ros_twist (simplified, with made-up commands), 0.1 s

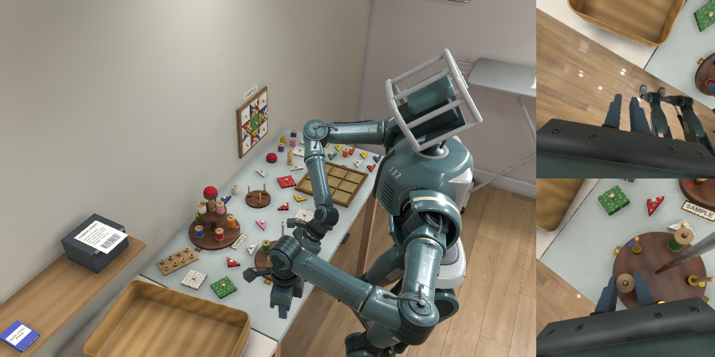R 405 101 66, 50 22 -84, 40 -92 0, 28. L 390 429 246, 0 0 -100, -9 -100 0, 15. Base. Camera 316 1167 1241, 12 -78 -61, -99 -14 -1

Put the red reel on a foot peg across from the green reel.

right_twist: {linear: {x: 0.001, y: -0.001, z: -0.011}, angular: {x: 0.00, y: 0.00, z: 0.00}}
right_gripper: {position: 0.001}
left_twist: {linear: {x: 0.000, y: 0.000, z: 0.000}, angular: {x: 0.00, y: 0.00, z: 0.00}}
left_gripper: {position: 0.015}
cmd_vel: {linear: {x: 0.000, y: 0.000}, angular: {z: 0.00}}
